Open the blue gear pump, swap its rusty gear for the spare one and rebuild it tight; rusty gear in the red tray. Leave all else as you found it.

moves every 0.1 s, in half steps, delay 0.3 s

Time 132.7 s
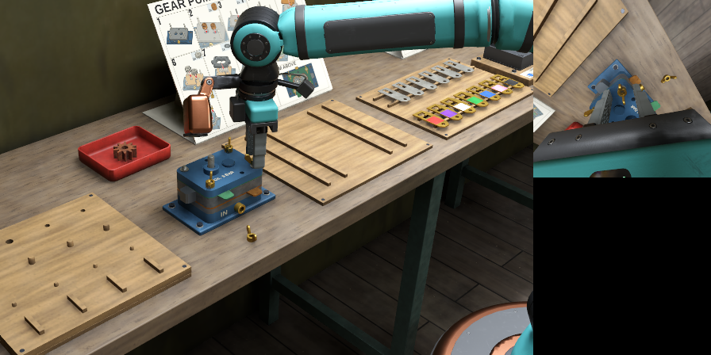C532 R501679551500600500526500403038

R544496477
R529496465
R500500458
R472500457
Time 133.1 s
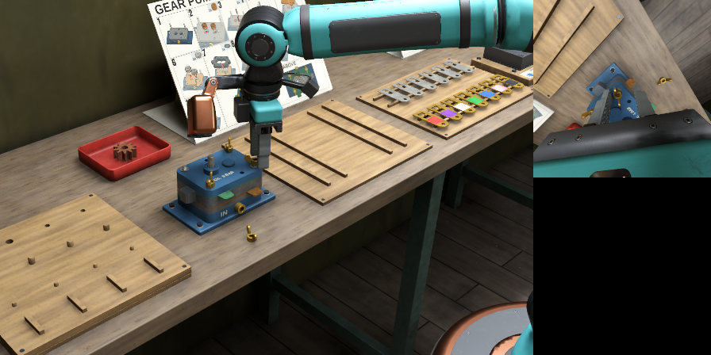C532 R504679549500600500526500403038

R452498473
R444498492
R454498516
R476498534
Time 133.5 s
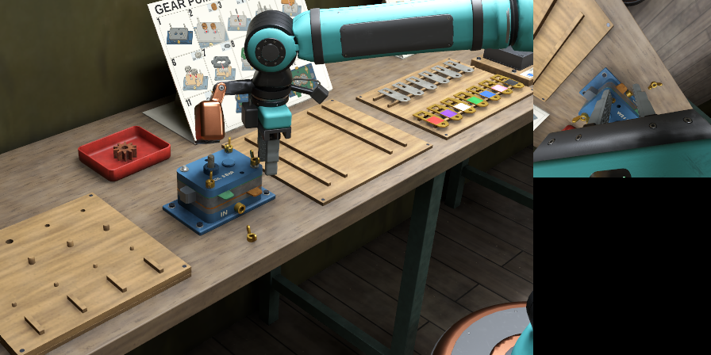C532 R506679543500600500526500403038

R507498542
R531498538
R551498524
R559496505
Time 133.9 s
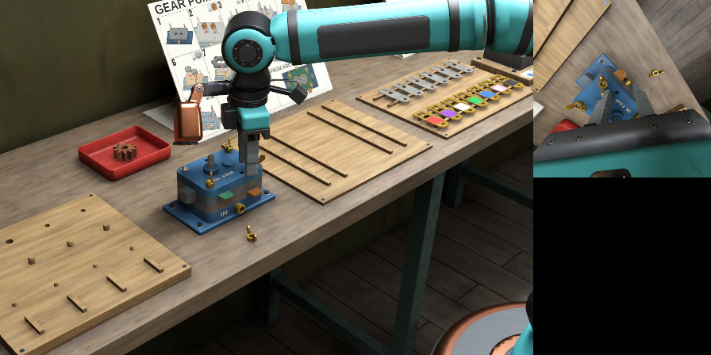C532 R497679544501600500526500403037

R550498483
R530498466
R498500457
R472498459
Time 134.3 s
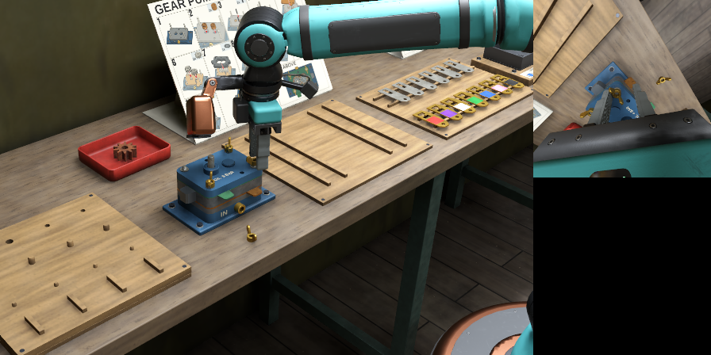C532 R504679549500600500526500403038

R452498473
R446498492
R457498515
R476498534
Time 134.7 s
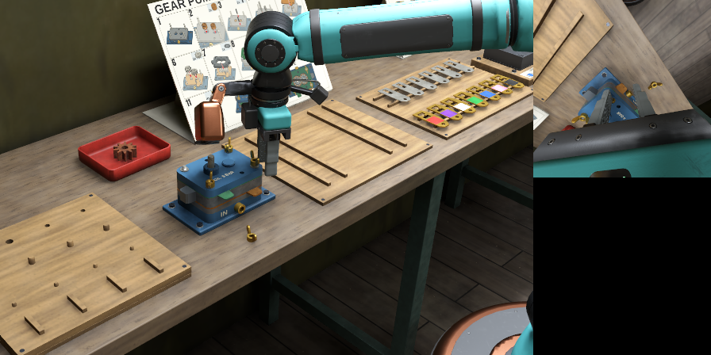C532 R504679543500600500526500403038

R507498542
R531498540
R553498524
R559498505
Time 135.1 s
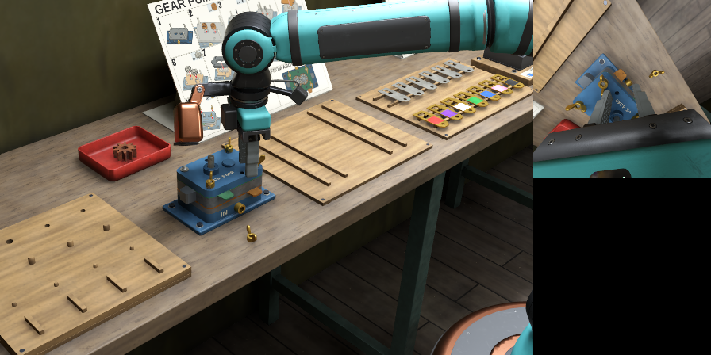C532 R498679544501600500526500403037

R551498481
R529498465
R498498457
R472498459
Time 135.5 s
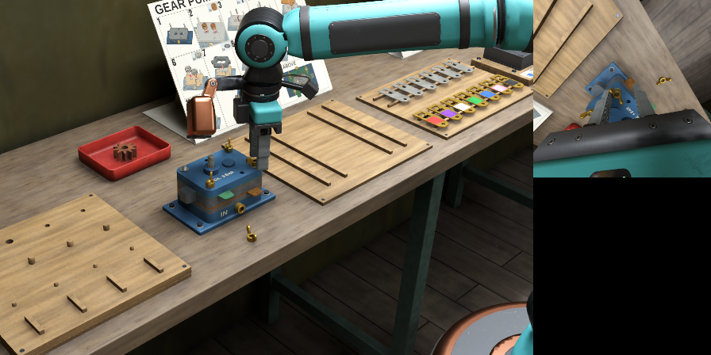C532 R504679549500600500526500403038

R451498475
R443498493
R454498516
R476498534
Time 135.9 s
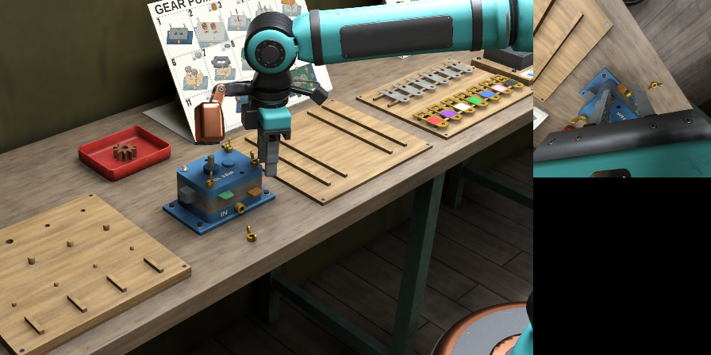C532 R505679543500600500526500403038

R509498541
R533498539
R553498524
R559498505
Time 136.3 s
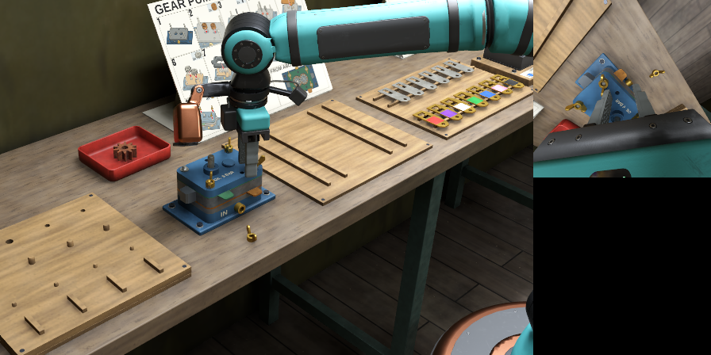C532 R497679544501600500526500403037

R549498481
R529498465
R496498456
R472498459
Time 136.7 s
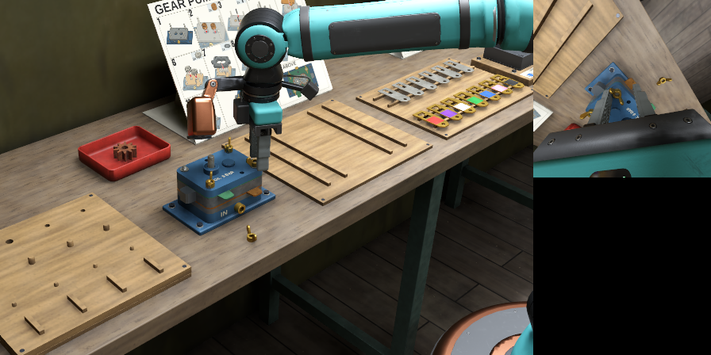C532 R504679549500600500526500403038

R451498475
R446496492
R460484501
R480472508
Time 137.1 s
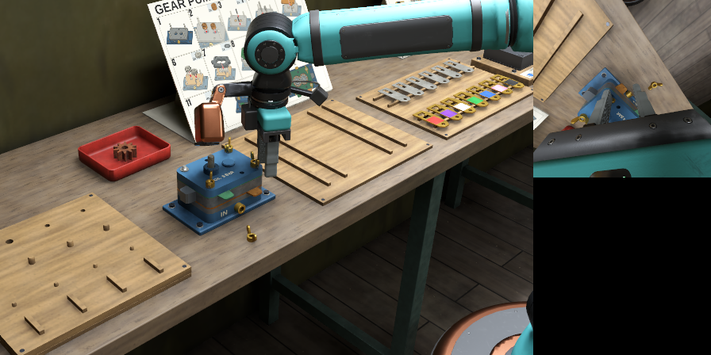C532 R505679543500600500526500403038

R507470534
R523480563
R524490559
R516496535
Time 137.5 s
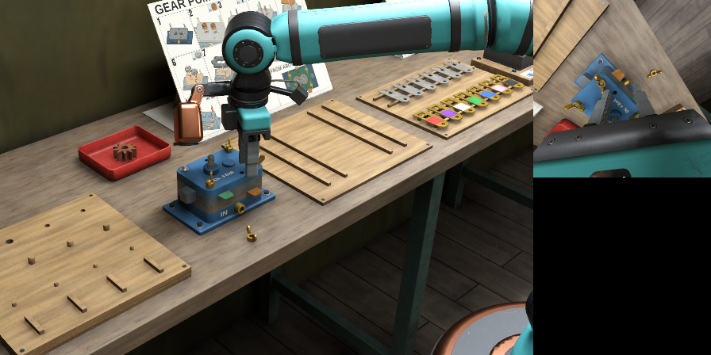C532 R498678542500600500526500403038

hold
hold
hold
R502510501500500500496
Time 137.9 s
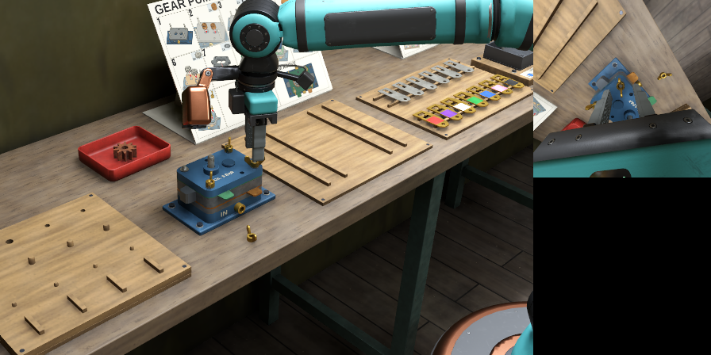C532 R501675551500600499526500403038

R502522501
R503532499
R503532499
R503522499
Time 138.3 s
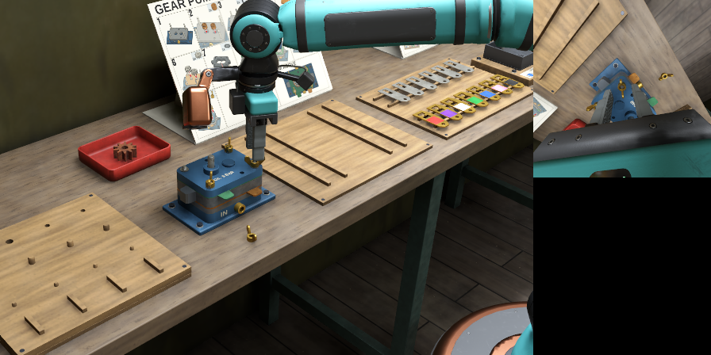C532 R501676551500600500526500403034

hold
hold
hold
R503498499502500501466
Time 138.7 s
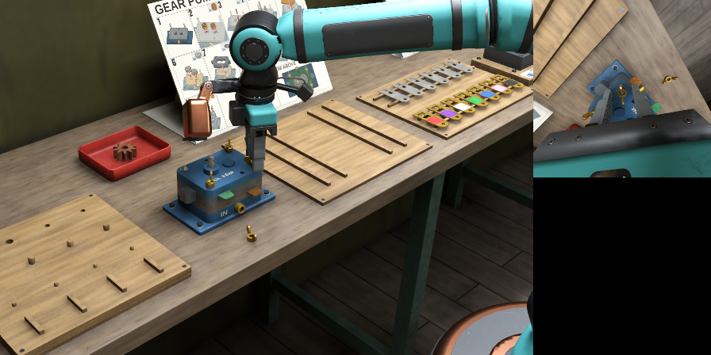C532 R501682551500600500526500403034

hold
hold
hold
R503496499500522500500
R503496499500560500500
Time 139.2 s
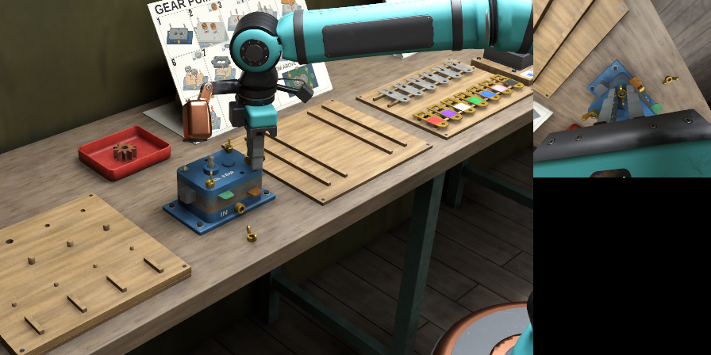C532 R501682551500600500526500403015

R503496499500594500500
R503496499500612500500
R503496499500618500500
R503496499500620500500
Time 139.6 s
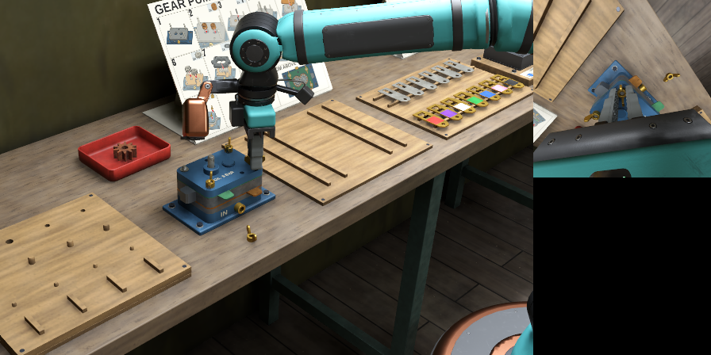C532 R501682551500600500514500401015

R503496499500622500500
R503496499500622500500
R503496499500622500500
R503496499500620500500
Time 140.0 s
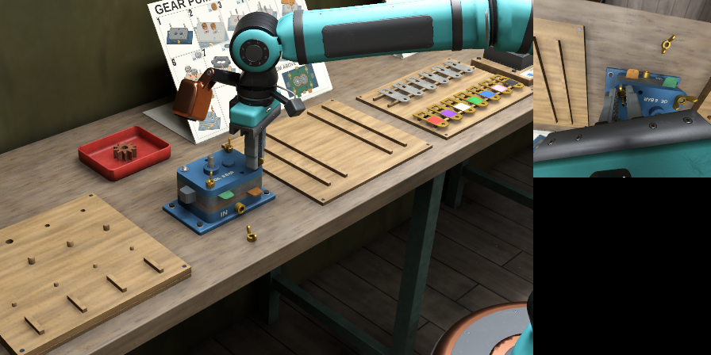C532 R501682551500600500441500419015

R503496499500620500500
R503496499500622500500
R503496499500614500500
R503496499501598498500
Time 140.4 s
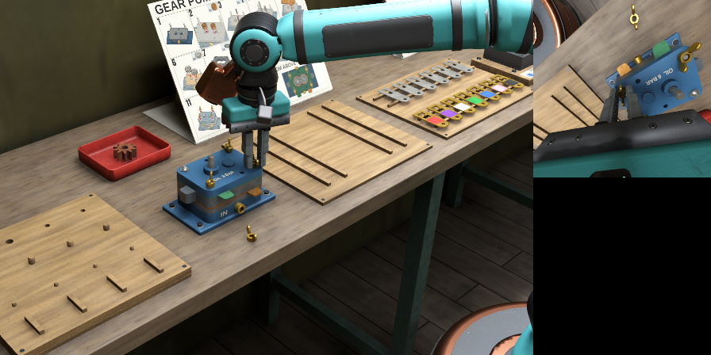C532 R501682551500600500405500469015

R503496499501584498500
R503496499501576498500
R503496499500560500500
R503496499500538500500
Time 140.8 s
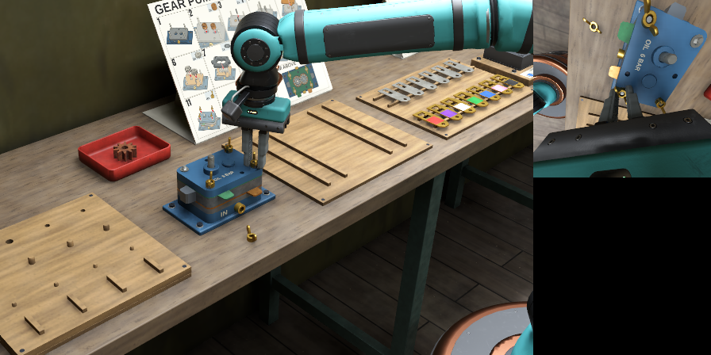C532 R501682551500600500406500534015

hold
hold
hold
hold
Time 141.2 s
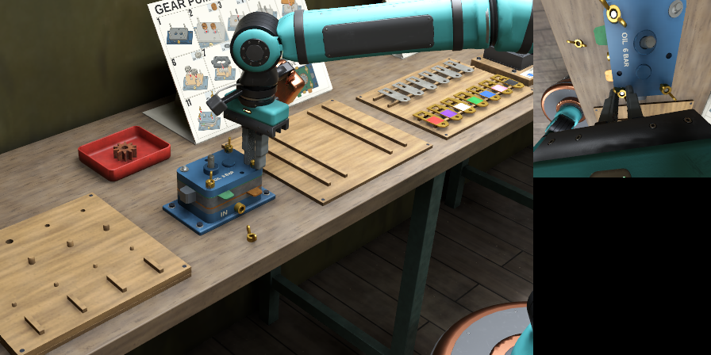C532 R501682551500600500423500564015

hold
R503496499500504500521
hold
hold
hold
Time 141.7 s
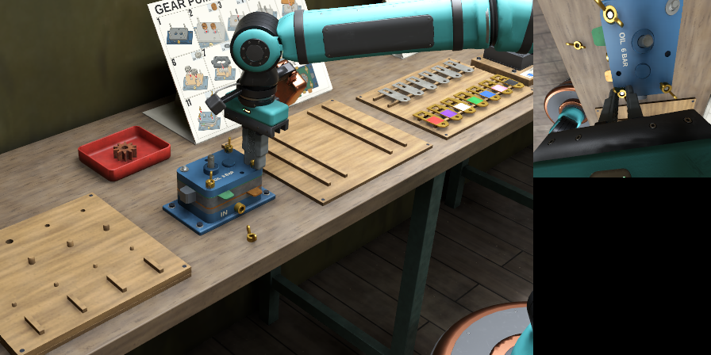C532 R501682551500600500425500566015

R503494499500498500500
R501474496500488500500
R503454492500470500500
R501450484500434500500
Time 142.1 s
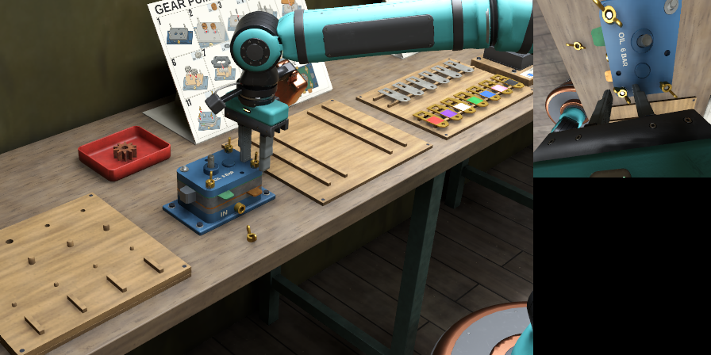C532 R501682551500600500426500567036

R502460475500400500500
R500476468500376500500
R501488466500368500500
R503496467500364500500
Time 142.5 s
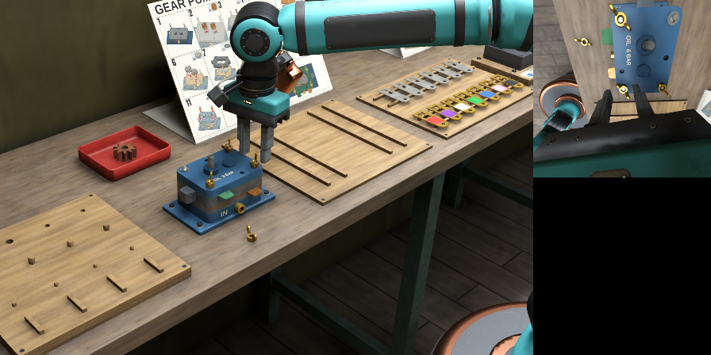C532 R501676550500600500416500554036

R503500467499364502500
R503502467499364502500
R501504466499364502500
R501508466500364500500
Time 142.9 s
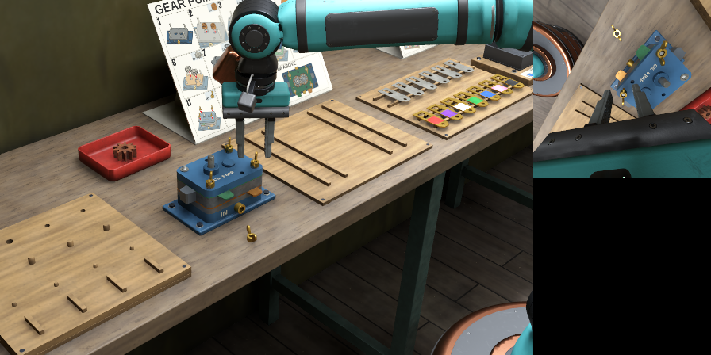C532 R501674544501600500404501472036

R501510466500364500500
R503510467500364500500
R503510467498364499500
R502512469498364499500
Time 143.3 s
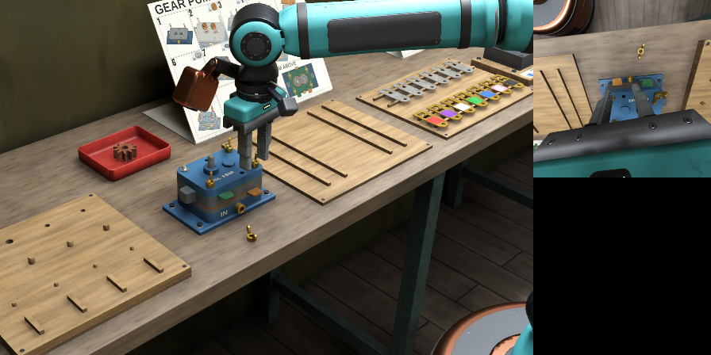C532 R501675539500600500445500416036

R500514468498364499500
R501516466497364501500
R501518466497364501500
R503522467500364500500
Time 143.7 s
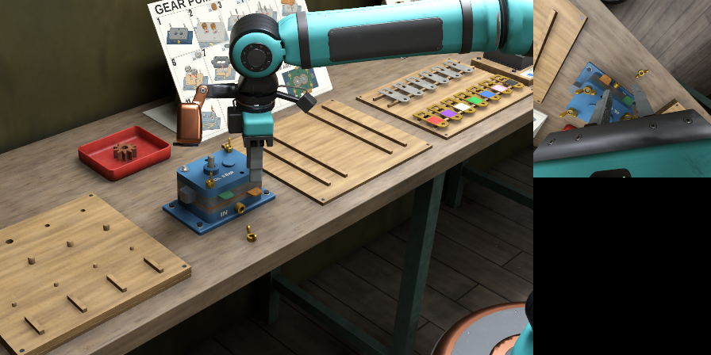C532 R501677534500600501522500402036

R502526469500364500500
R501536466500364500500
R500544468500368500500
R502558475500392500500
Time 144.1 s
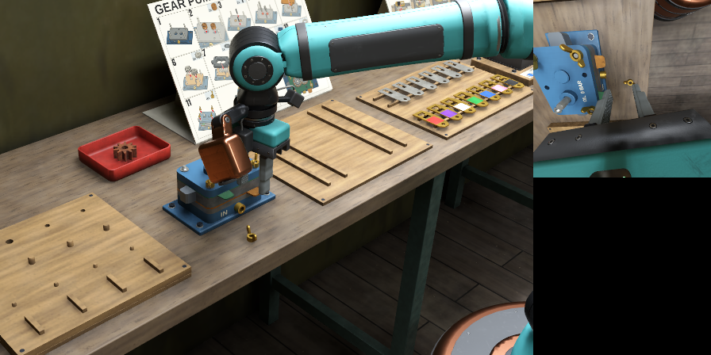C532 R500680528500600500586500448036

R502562482500420500500
R504548489498454499500
R502524494
hold
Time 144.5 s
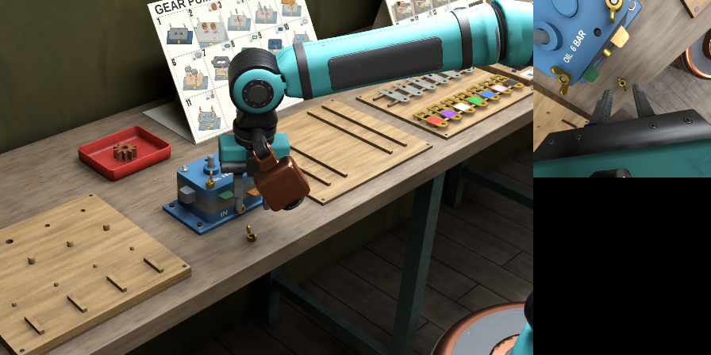C532 R500688523500600500598500522036

hold
hold
R500512500
R501526498
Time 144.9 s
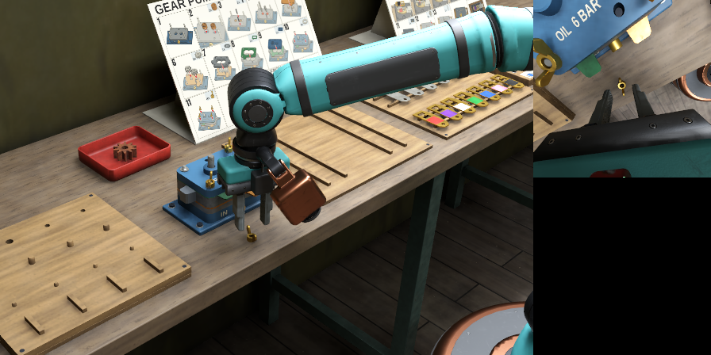C532 R500694522500600499591500541036

R503538499
R503538499
R502528501
hold
hold
